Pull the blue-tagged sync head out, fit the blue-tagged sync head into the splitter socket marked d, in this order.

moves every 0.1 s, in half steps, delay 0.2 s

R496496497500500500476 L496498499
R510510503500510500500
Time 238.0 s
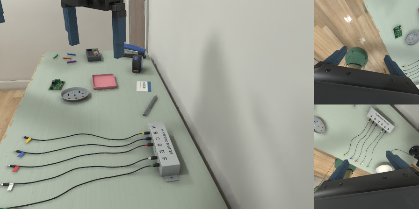C531 R472545375500600500584500445110e423510259 L363556476500600500584500445110e245518518

R532532515500526500460
R551558525500538500476
R561576529500540500473
R561588529500540498500
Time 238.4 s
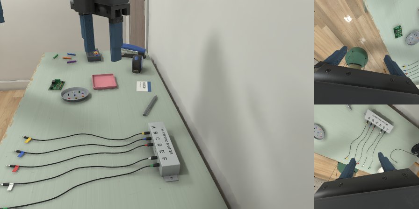C531 R476550377500600500577500436062e424509261 L363556476500600500584500445110e245518518

R557594526500542498474
R548594521502540498500
R542600518502540498500
R534602515502542498500
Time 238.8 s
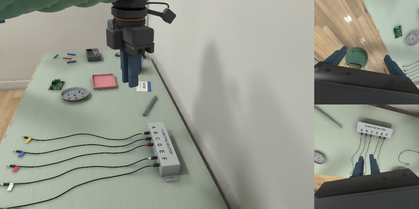C531 R489569383499600499555500416015e427506271 L363557476500600500584500445110e245518518

R527600512500542498500 L498496500
R515580508500534498500
R506552503500524498500
R500524500502514500500
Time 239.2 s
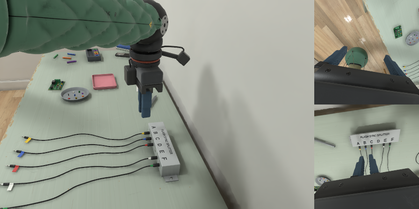C531 R496590386500600499529499404015e431507279 L363557476500600500584500445110e245518518

R498506498
hold
hold
hold
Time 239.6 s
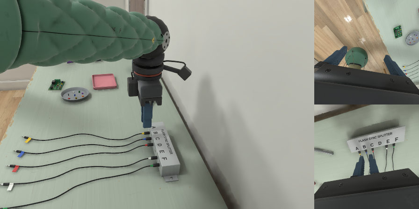C531 R497596386499600500520500402015e433509281 L363556476500600500584500445110e245518518

hold
R496494497
R494492497
R494490497
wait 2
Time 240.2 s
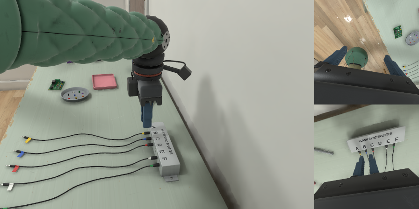C531 R497596387499600500521500402015e433509280 L363556476500600500584500445110e245518518

R496500497
R496522499
R496544499500500498500
R498552500
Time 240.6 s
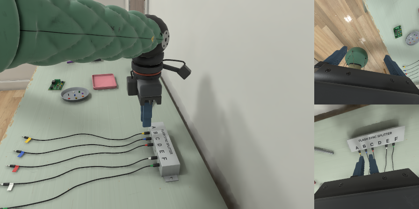C531 R497595386500600500521500402015e433509280 L363556476500600500584500445110e245518518

R498546498
R498534498
R498520498
hold
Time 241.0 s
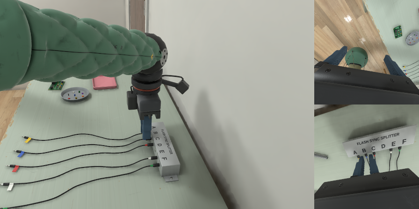C531 R497606387500600500521500402015e434512282 L363557476500600500584500445110e245518518

R496498499
hold
R498496498500500500485
R498496498
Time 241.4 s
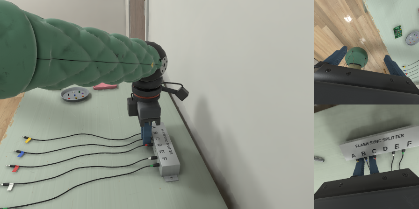C531 R497609387500600500521500402015e435513282 L363556476500600500584500445110e245518518

hold
hold
hold
hold
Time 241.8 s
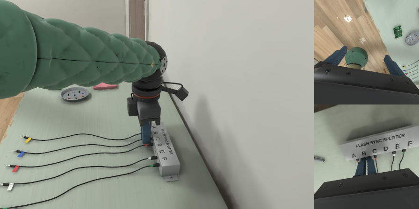C531 R497609387500600500521500402007e435513283 L363556476500600500584500445110e245518518

R492496497
R487496494
R481496493
R477496493
R485496494
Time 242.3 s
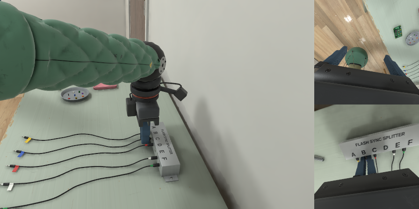C531 R496609387500600501521500402007e434513282 L363557476500600500584500445110e245518518

R492496497
hold
hold
R497476494
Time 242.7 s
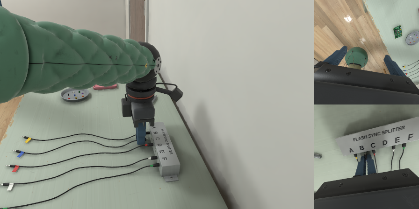C531 R493609386500600500521500402007e434513280 L363556476500600500584500445110e245518518

R498458488
R502458472 L496496497
R506470458
R509492449e497516479
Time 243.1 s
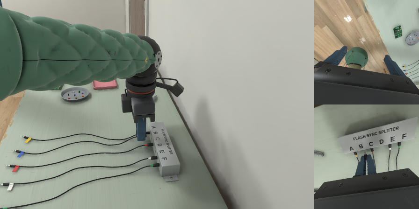C531 R494605384500600500521500402007e433513278 L363556476500600500584500445110e245518518

R509510449e499520482
R505524464e503518494
R502528482498500500500e509512511
R501520494
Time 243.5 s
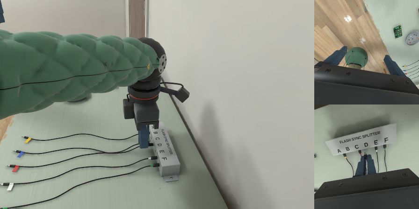C531 R496605375500600501521501402007e431518270 L363556476500600500584500445110e245518518

R502508498
hold
R498496498
hold
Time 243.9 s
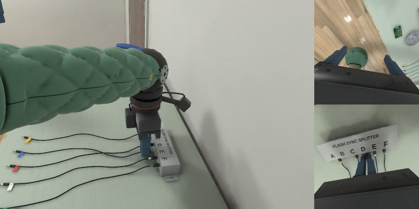C531 R497609374500600500521500402007e432520270 L363557476500600500584500445110e245518518

hold
R500494498
R504494499
R508494499
R508496499
